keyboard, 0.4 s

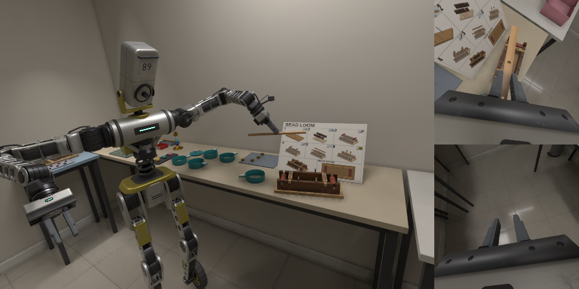R -449 373 496, 54 70 -47, -65 0 -76, 29. L 254 298 1044, 60 78 -14, -23 0 -97, 17. Base. Camera 592, -3 31 95, 99 11 0

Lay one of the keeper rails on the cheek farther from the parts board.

L> d2 f15 w18 q1 x17
